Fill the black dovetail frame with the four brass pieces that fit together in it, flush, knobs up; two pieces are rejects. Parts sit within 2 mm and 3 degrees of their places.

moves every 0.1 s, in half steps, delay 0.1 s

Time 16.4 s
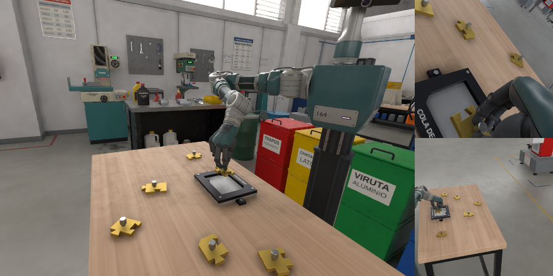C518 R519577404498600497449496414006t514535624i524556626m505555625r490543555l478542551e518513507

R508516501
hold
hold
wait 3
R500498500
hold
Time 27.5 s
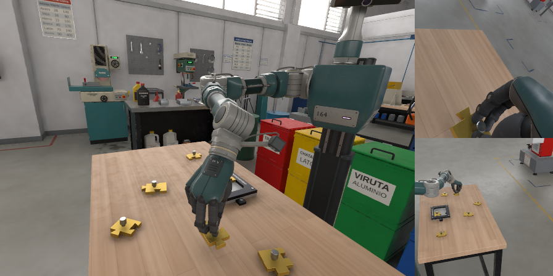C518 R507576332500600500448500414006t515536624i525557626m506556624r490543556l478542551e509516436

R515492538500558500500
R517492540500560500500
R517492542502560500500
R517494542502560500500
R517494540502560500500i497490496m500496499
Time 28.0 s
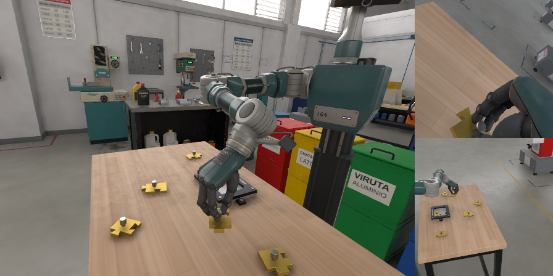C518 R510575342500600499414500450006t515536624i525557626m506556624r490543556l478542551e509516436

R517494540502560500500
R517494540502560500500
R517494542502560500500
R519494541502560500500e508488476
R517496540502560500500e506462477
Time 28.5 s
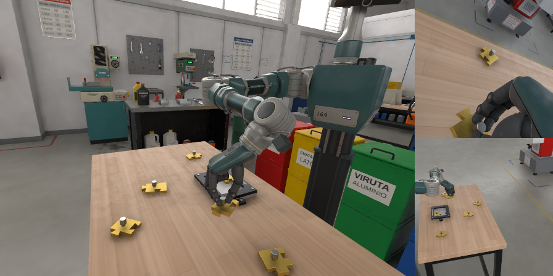C518 R514574353500600499400500501006t515536624i524557626m506556625r490543556l478542551e510517431

R517496540502560500500e506448477
R517496540502562498500
R517496540502562498500
R519498541502560498500
R517498542502560500500
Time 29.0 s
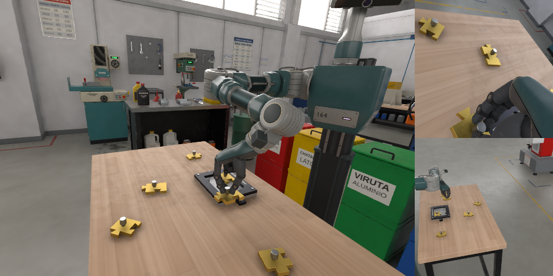C518 R518573363499600498415500553006t515536624i524557626m506556625r490543556l478542551e512511427

R517498542502560500500
R517498540502560500500
R519500541502560498500
R517500540502560498500
R517498540502560500500
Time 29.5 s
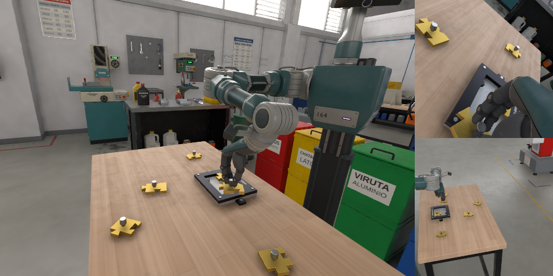C518 R521573374498600499455500589006t515536624i524557626m506556625r490543556l478542551e511510428

R515498540500562500500i498489496m500497499
R517500540500562500500
R517502542500560500500
R517500540502558500500
R515500538502556500500
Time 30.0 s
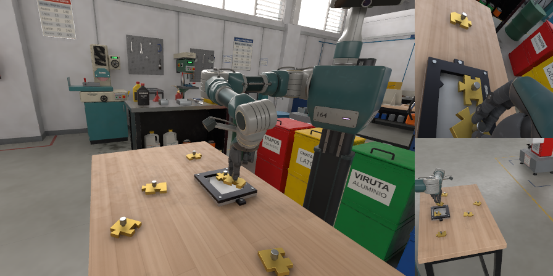C518 R525574383498600500503500600006t515536624i524557626m506556625r490543556l478542551e509512435

R514500534500552500500
R511500527500540500500
R509500517500526500500
R508510511500516500500
R505520507500512500500
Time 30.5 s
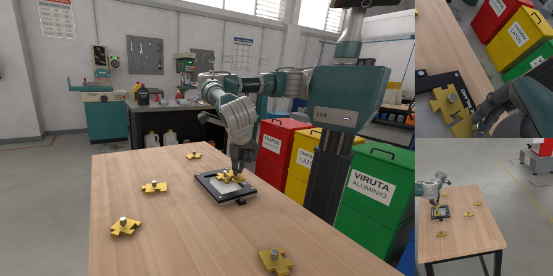C518 R527574392498600501545500589006t515536624i524557626m506556625r490543556l478542551e506514445

R503526504
R502524500
R504514499
hold
hold
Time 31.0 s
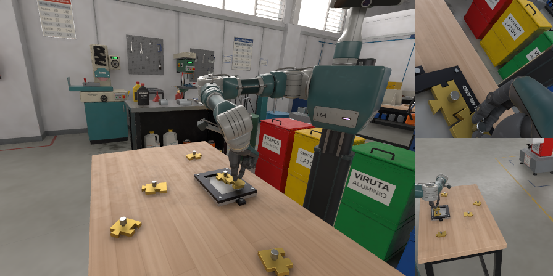C518 R528580393498600501551500586006t514536624i524557626m506556625r490543556l478542551e506517446

hold
R502498500
R500498500
hold
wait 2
R500498500504502497500
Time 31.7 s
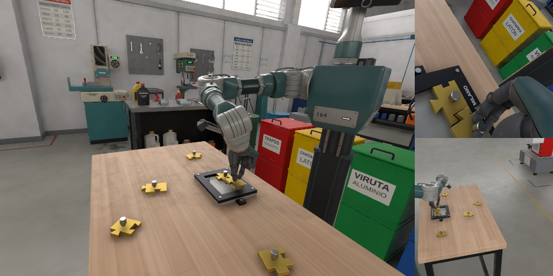C518 R528580393498600501551500586006t514536624i524557626m506556625r490543556l478542551e506517446

R498498498508504497500e502494488
Re502488486
R502498498502500500500e500480490
R502500502e501488492
R502502502e500488498
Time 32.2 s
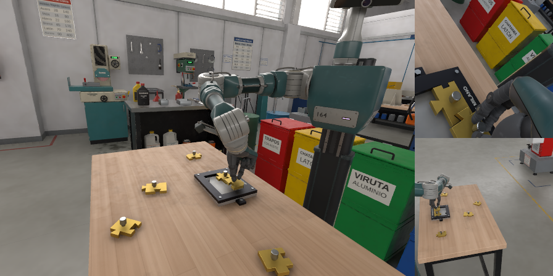C518 R527580393499600505552496585006t514536624i524557626m506556625r490543556l478542551e506515444

R502504502t503513496i497489496m500498499e500486498
Re500486498
R502498500e501488494
R502500498502500500500e501488494
R504500497e502488489
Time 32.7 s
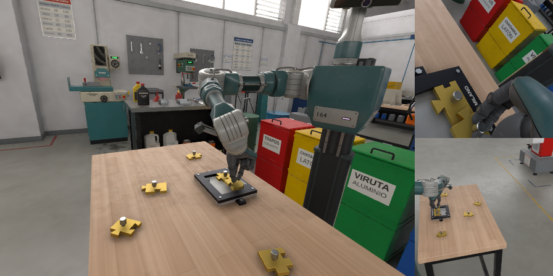C518 R527581393500600505552496585006t515535624i524557626m506556625r490543556l478542551e506511444

R506500497e501488492
R506498501e500490498
R505500503e498498502
R502502502e498502500
R502506500e500502500
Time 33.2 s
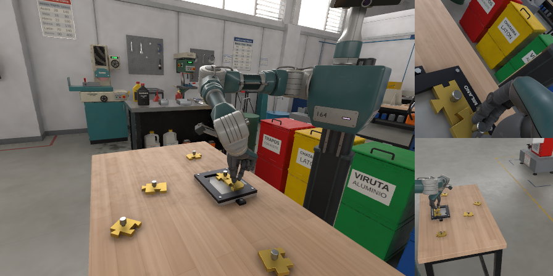C518 R527582393500600505552496585006t515535624i524557626m506556625r490543556l478542551e507509442

R502506500
R502506500
R502504500
hold
hold
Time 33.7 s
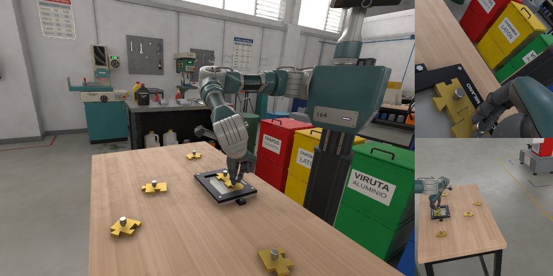C518 R527583393500600505552496585006t515535624i524557626m506556625r490543556l478542551e507510442

Rt502507498i499494498m500499500
Rt500499500i500499500m500499500
Ri500501500m500501500
Rt500498500i499502500m500502500
Rt500498500i499502500m500503500
Rt500497500i500503500m500503500
Rt500495500i500508499m500508500r500499504l501498502
Ri500506499m500506500l501497503
R504500501r500497504l500498505
Rt501499500r500499505
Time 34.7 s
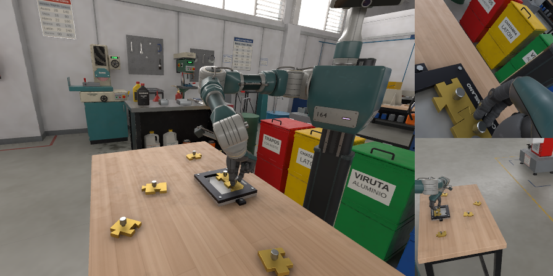C518 R527584393500600505552496585019t514530624i524564625m506563625r490542558l479540552e507510442

R502492500r500499505
R502478500r500500504l501500502
R500468500t500497500i500502500m500503500
R498466500500498500500r500500501l501500502
R488472500500492500500r500500501l500500502e500480502
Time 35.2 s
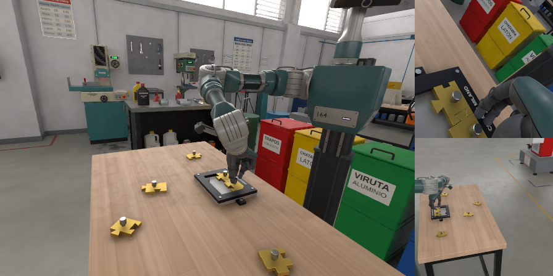C518 R527580393500600505552496585024t515528624i524566625m506566625r490540565l479539557e507508442

R473484498498484500500e503470493
R451494496498472500500e505472483
R426496494498458500500e507466483
R410496495498450500500e507472483
R402496494498446500500e506480487
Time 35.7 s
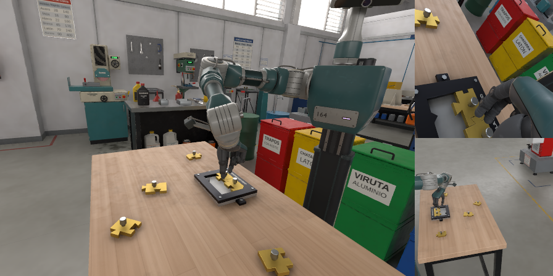C518 R518576393499600504538496592028t515525624i524568625m506568625r490540566l478539559e507501441

R400500495498444500500
R400502495498444500500
R400506495496444501500
R400508495496444501500
R404508494498446500500
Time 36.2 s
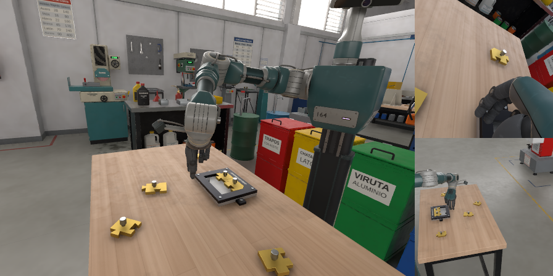C518 R489576391500600502486498599028t515525624i524568625m506568625r490540566l478539559e508498439

R408510495498450500500
R424510497498458500500
R445508497498468502500
R469504499498480502500
R490502500
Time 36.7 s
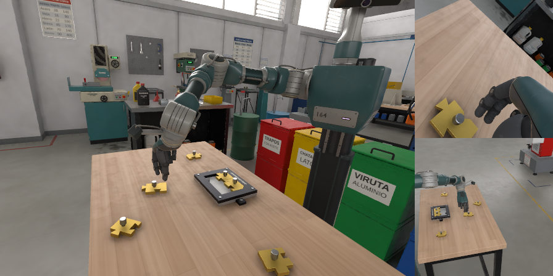C518 R469578390501600501450500587028t515525624i524568625m506568625r490540566l478539559e508499440

hold
hold
hold
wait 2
R506498499
hold
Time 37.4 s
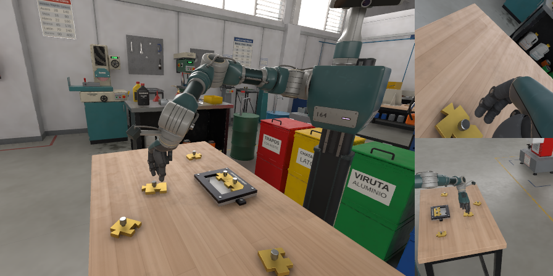C518 R466579390500600500445500584028t515525624i524568625m506568625r490540566l478539559e507500441

hold
R504498501
hold
Rt500502500i500498500m500498500
R495502497t500503500i500499500m500499500
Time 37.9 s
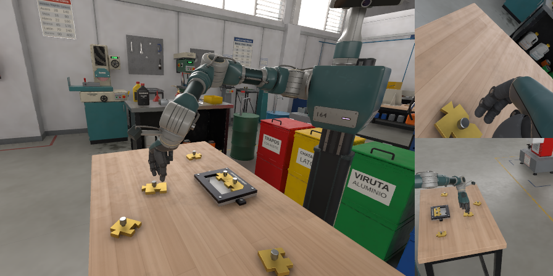C518 R466579390500600500445500584028t515525624i524568625m506568625r490540566l478539559e507499441

R487506496t501507499i499497500m500497499r500500498l500500499
R487510494t501500500i500501500m501500500r499500500l501500500
R489510496t500504499i500498499m500497499r500500499
R493514497t499499500i500499500m500499500r500500501
R498520498t500502500
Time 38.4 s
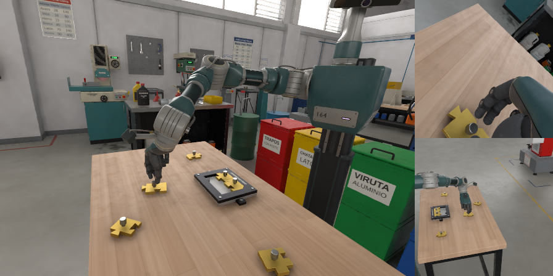C518 R463581389500600500445500584020t515530624i524566625m506565625r490540565l479539559e508501439

R502520500t501507498i500497499m500498499r500500498l500501498
R504516499t501513496i499494498m500494498r500500497l500500497
Rt500497501i500500501m500501501r500500501l500500501
Rt499492502r500500502l500500502
Ri501504501m500501501
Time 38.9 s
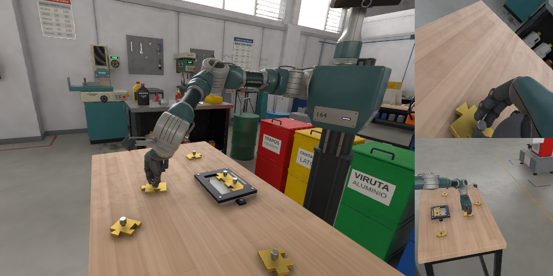C518 R463585388500600500445500583014t515534623i523563625m506563624r490540565l479539558e508504437

Rt500496501m500496500
Rt500499500m500495500
Rm500496500
Rm500495500
Rm500495500
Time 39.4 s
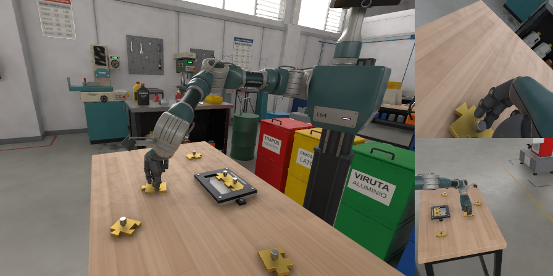C518 R463585389500600500445500584020t515528624i524566625m506559625r490540566l479539559e508504438

Rm500498500
Rt500505499i499497499m500499498
Rt501510498i499495499m500497498r500500497l500500498
Rt501514496i499493498m500495497l501500497
Rt501510497r500500497
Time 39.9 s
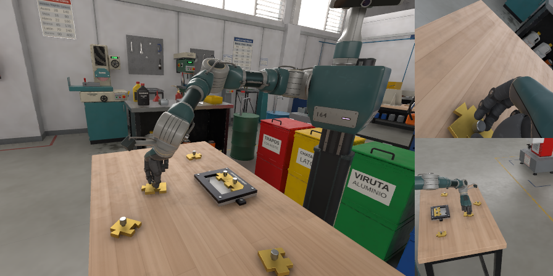C518 R463585389500600500445500584013t515532623i523564625m506557624r490540565l478539559e508504438

Rt500504499i500498500m500497499r500500497l501501498
Rr500500497l501500498
R502494502r500500497l500500498
R502488502t500504499i500497499m500497499r500500497l500500498
R502478500t500505499l500500498
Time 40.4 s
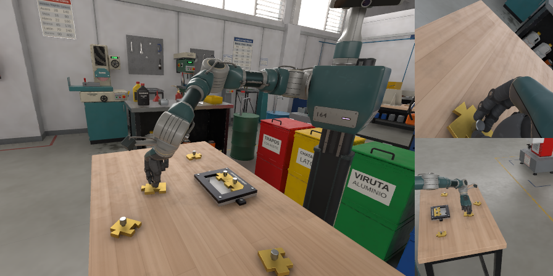C518 R463585389500600500445500583007t516536623i523562625m506555624r490540561l479540555e508504438

R502466500i499496499m500498500r500501497l500501498
R504456499l500501498
R504458501t500503499m500498500
R502472502t500504499i500498500m500497499r499501499l500501499
R502490502t499496503i501501502m500499502r500499509l500498508
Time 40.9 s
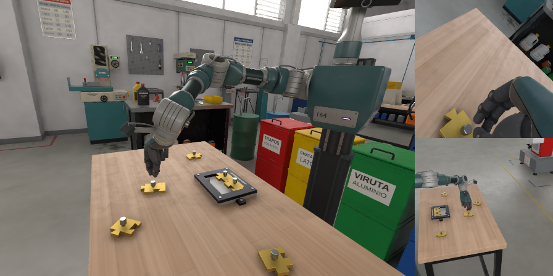C518 R463576389500600500445500583000t516541622i523558624m506551623r490541557l478541552e508500439

Rt499497503i501500502
Rt499499502i501498501
Rt500504500i500495500
Rt500505500i500494500
Ri500494500
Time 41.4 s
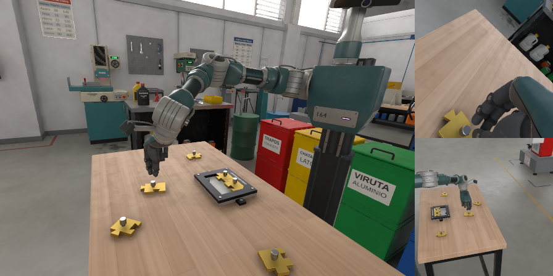C518 R463576389500600500445500584000t515539624i524556626m506551626r490540566l478539560e508499440

Rt500502499i500499499m500498499
R509506507500500502500t500498499i500503499m500502499
R516512511501500506500t500491500i500511500m500510500
R516510510t500485500i500515500m500516500
Ri500513500m500514500
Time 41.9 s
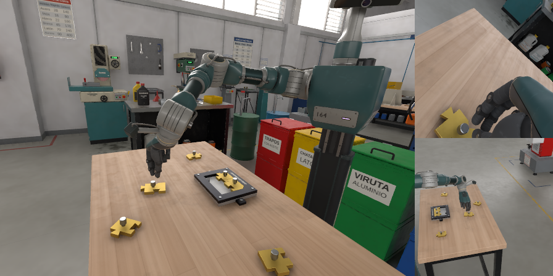C518 R464578390499600501445499584001t515539624i524556625m506554625r490540566l478539560e508499441

R504500499t500492500i500507500
hold
Rt500502500i500498500m500498500
R497504496t500506500i500499500m500498500
R491510493500500498500t501510498i499497499m500497499r500501498l501501498
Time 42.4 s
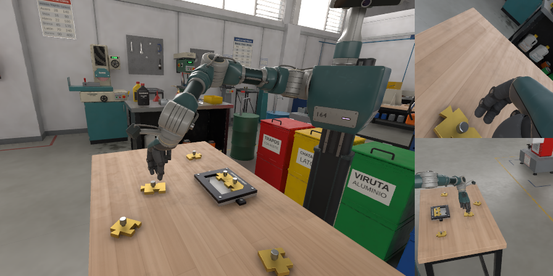C518 R465578390498600501445498584025t515527624i524567625m506567625r490540566l478539560e507499441

R487514492499500496500t500501500i500499500m500499500r500501500l501500500
R489514494t500497500i500498500r500500501
R493516495
R500520498
R504520499
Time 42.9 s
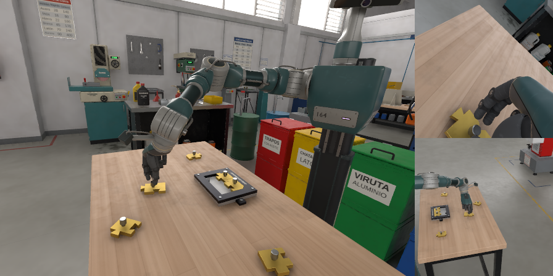C518 R461583388500600500445499584021t515529624i524565625m507565625r490540566l479539560e508503438

R504516501
R502508502
hold
hold
Rt500501500i500499500m500498500
Rt500504500i500496500m500495500
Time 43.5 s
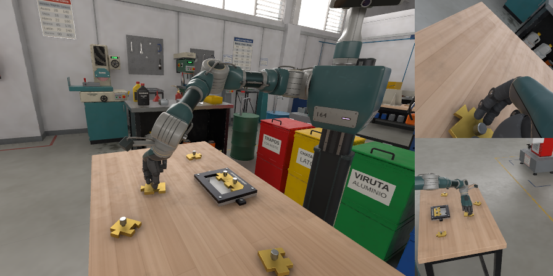C518 R461586389500600500445499584021t515529624i524564625m507565625r490540566l479539560e508505437

hold
Rt500504500i500496500m500495500
Rt500503500i500496500m500495500
Rt500501500i500496500m500495500
Rt500498500i500495500m500495500
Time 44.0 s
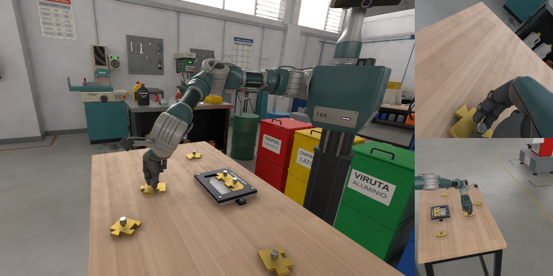C518 R462586389500600500445499584011t515533624i524559625m507558625r490540566l479539560e508505437

Ri500495500m500500499
Rt500501500i500498500m500499499
Rt500507499i499499499m499497499r500500499l500500499
Rt501512497i499497498m499494498r500500497l500500497
Ri499496498
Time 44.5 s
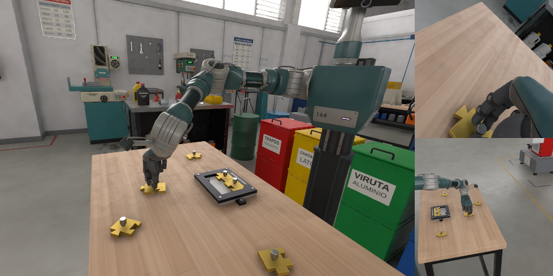C518 R461586389500600500445499584009t515532624i524556625m506556625r490540566l479539559e508505437

Ri499494498m500494497r500500497l501500497
R502494500m500494498r500500497l501501497
R502488500
R504476499r500500497l500500498
R504464501t500511497m500494497r500500497l500500498
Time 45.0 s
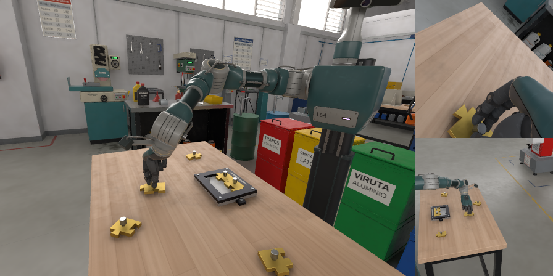C518 R461585388500600501445499583007t515533624i524556625m506555626r491540561l479540555e508504437

R504456501t500512497i498494498l500500498
R502454500t501514495i498493497m500493496r499501498l500501498
R502468500
Rr500501499l500501499
Rt500513496r500501499l500501499
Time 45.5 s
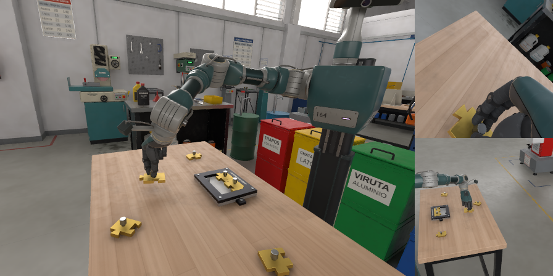C518 R461576389500600500445499584007t515534624i523555625m507555625r490541558l479540552e508500439

hold
R506496499500498500500
R514494502500490500500t501514496i499494498r500501499l500501500
R523492504500480500500
R536490508500466500500
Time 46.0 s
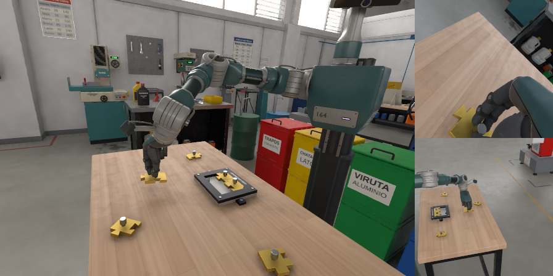C518 R463576389500600501441499581007t515533624i524555625m507555625r490542556l478542551e508499440

R548486510500452500500
R557486511500446498500
R557486511500444498500
R557488511500444500500
R557490511500444500500e497500567
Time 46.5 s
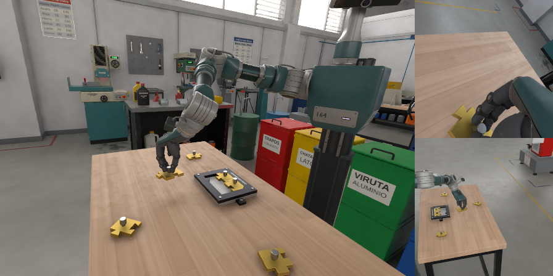C518 R475574391500600501412500548007t515534624i524555625m507555625r490542556l478542551e506493454

R557490511500444500500e499508565
R557492511500444500500e502502560
R557492511500442500500
R559496510500442500500
R557498513500444500500e506520562
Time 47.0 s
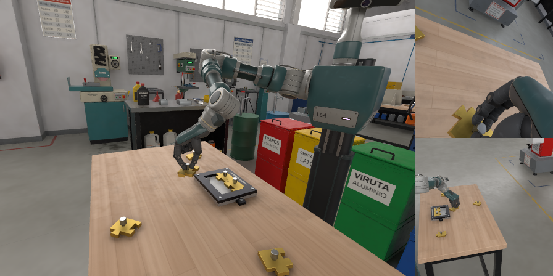C518 R489572394500600502400500498006t515534624i524555625m507555625r490542556l478542551e506493470

R557498513500444500500m499492496r499501499e509526563
R557500511500444500500e510522561
R557500511500444502500
R554500509500446502500
R550502510500450500500e515526554
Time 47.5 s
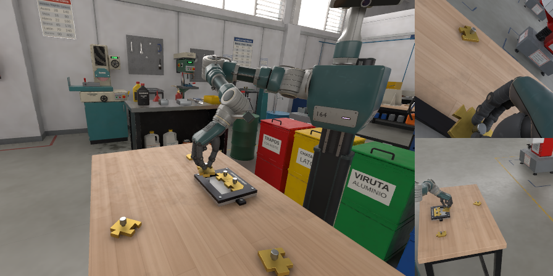C518 R503573397498600502414500449006t515534624i524555625m507555625r490543556l478542551e509497485

R538502508500462500500e513526542
R527502506500474500500
R518510501500484500500
R512522502500490500500
R506528501
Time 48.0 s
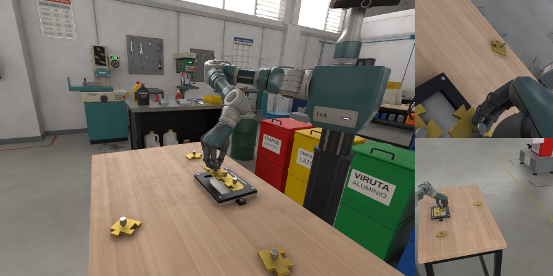C518 R511575399498600502431500428006t515534624i524555625m507555625r490543556l478542551e511501493

R504526501
R504516499
hold
R502498500500500500500
hold
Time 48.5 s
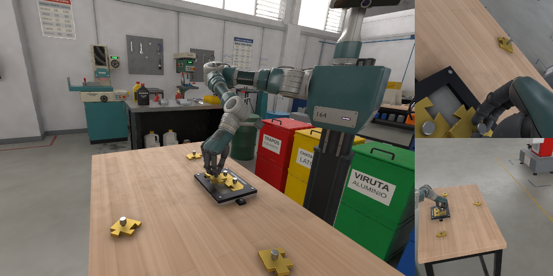C518 R511580399498600502431500427006t515534624i524555625m507555625r490543556l478542551e510504492

hold
R502498500500502500500
R500498500502504500500
R500498500502504500500
R500500500
R502502500500502500500i499495498m499491495
